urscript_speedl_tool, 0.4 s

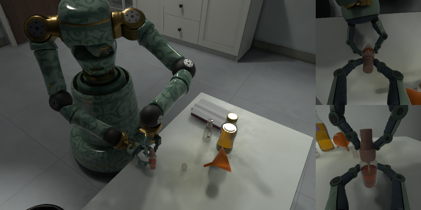R -24 688 520, 85 13 -51, -51 0 -86, 22, tips 0 -16 95, 0 17 96. L -21 648 518, 0 100 -1, 69 0 72, 15, tips 0 12 96, 0 -13 96. Camera 730, 0 64 77, 100 0 0

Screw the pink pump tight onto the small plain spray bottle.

speedl(in_tool([0.000, 0.000, 0.000, 0.00, 0.00, 0.00]), a=5) # right
rq_move(232) # right
set_thumb([0.000, 0.000, 0.000]) # right
set_index([0.000, 0.000, 0.000]) # right
speedl(in_tool([-0.002, 0.001, 0.002, -0.01, 0.00, 1.91]), a=5) # left
rq_move(255) # left
set_thumb([0.000, 0.000, 0.000]) # left
set_index([0.000, 0.000, 0.000]) # left
